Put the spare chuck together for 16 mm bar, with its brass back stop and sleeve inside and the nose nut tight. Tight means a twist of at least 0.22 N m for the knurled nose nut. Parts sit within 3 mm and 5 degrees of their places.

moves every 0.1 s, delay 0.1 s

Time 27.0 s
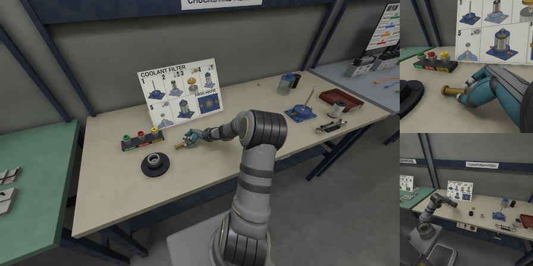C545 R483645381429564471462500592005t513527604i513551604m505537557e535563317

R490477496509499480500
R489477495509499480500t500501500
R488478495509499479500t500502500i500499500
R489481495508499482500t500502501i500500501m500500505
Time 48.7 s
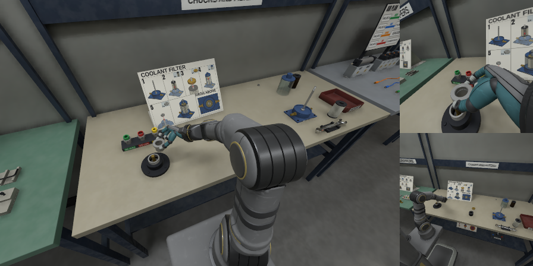C545 R460618357424555464458500591027t512512605i512564605m506538553e524548289

R483521495500495500500
R494516498
hold
hold
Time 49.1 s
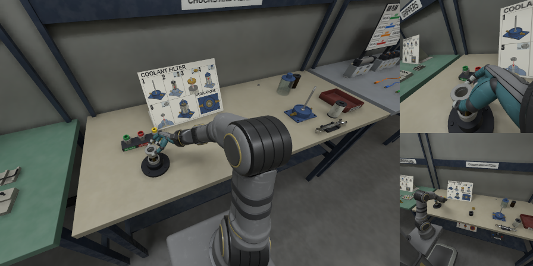C545 R453624355427555460452500588027t512512605i512564605m506538553e522550296

hold
hold
R501499501
hold
R502498502
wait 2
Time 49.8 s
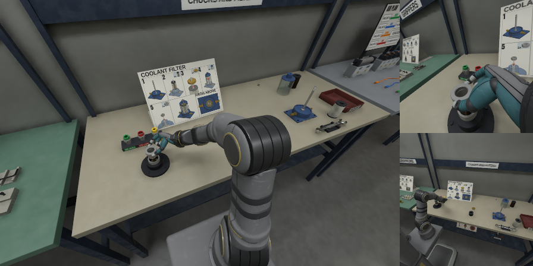C545 R453624355427555460452500588027t512512605i512564605m506538553e522550296

hold
hold
R500500501
R500502500500500501500
R500504500
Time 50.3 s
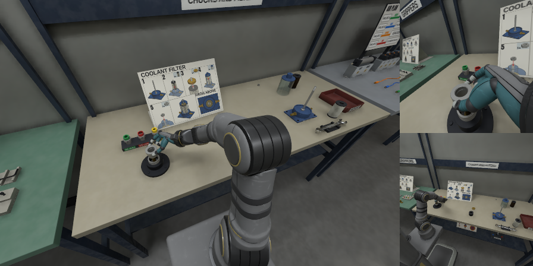C545 R453624355427555460452500588027t512512605i512564605m506538553e523550296

R500506500501500502500
R500507500
R500508500501500502500
R500507500
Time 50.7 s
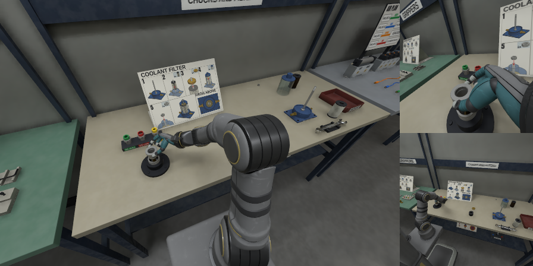C545 R453625355426554460452499588027t512512605i512564605m506538553e523550298

R500507500500500502500
R500507500
R501507500500500501500
R501507501
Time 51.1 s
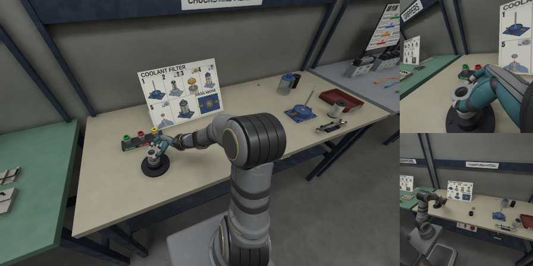C545 R453628355425553460452498588027t512512605i512564605m506538553e523551300

R501507501
R500507501t501525494
R500508501
R500507500
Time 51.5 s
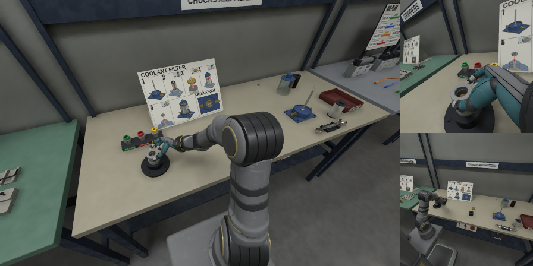C545 R453631355425552460452497588027t513511605i512564605m506538553e523552302

R501507500
R500507501
R500507501
R500507501
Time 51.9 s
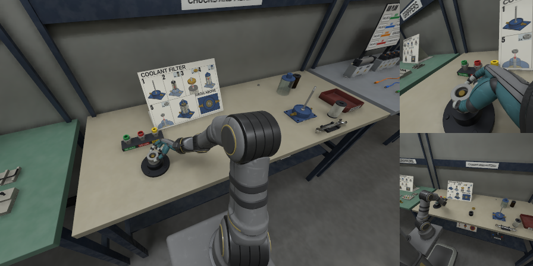C545 R453633355425552460452497588027t512511604i512564605m506538553e523553304

R500507501
R500506501
hold
hold
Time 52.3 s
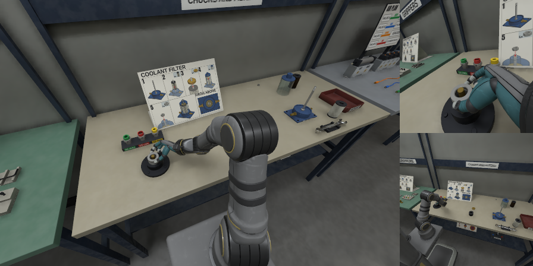C545 R453635355425552460452497588028t512511604i512563605m506538553e523554306

hold
Rt500515498i502487498
R500500500t500501500i500499500
Rt500499500i500501500
Rt500498500i500501500
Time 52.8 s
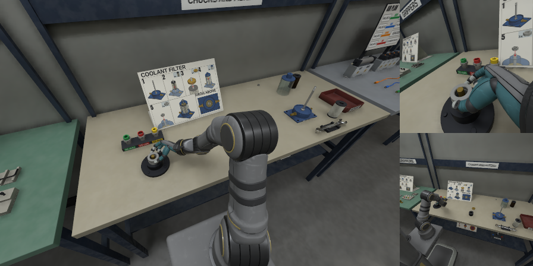C545 R453636355425552460452497588029t513510605i512565605m506538553e523554306

Rt499498500i500501500
Rt499498500i500502500
Rt499494500i500508500m500499503
Rt500493500i501511500m500500505
Ri501508500m500500505
Rt501498500m500500505
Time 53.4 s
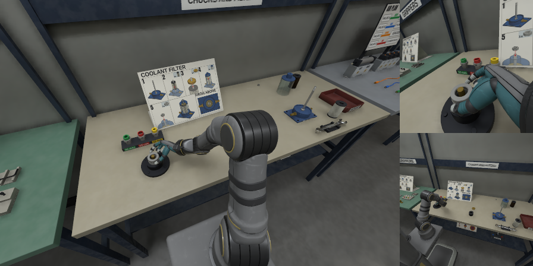C545 R453636355425553460452497588039t512504605i512573605m506537555e523554306

Rm500499504
Rm500499504
R501496501
R501488501
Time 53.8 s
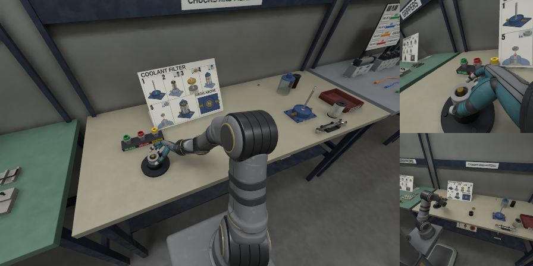C545 R453636355425553460452497588043t513502605i513576605m506537561e523554306

R500478502
R497469503
R490467511500502500500
R480473524500505499500
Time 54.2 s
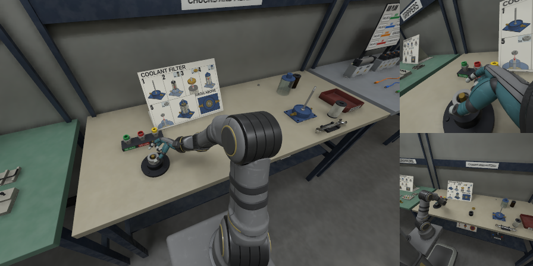C545 R453630355425553460452497588042t513502605i513576605m506537562e523552302

R470481537499508499500
R463489546499510499500
R460493549499511499500
R459496550500512499500
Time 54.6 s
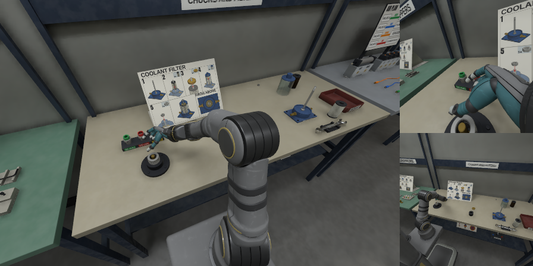C545 R446623363423553464457498590042t513502605i513576605m506537562e521553303

R459499548500512498500
R460505545500511498500
R466511536500509499500
R475516523
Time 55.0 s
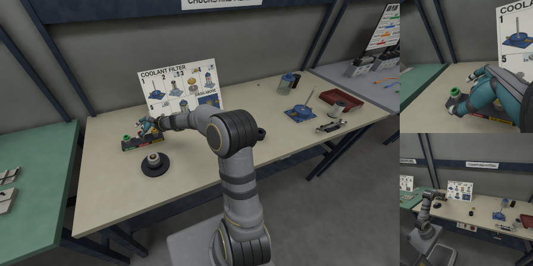C545 R432622381420555474469500595042t513502605i513576605m506537562e515559313

R486516511
R493511503500502500500
R498505501
hold
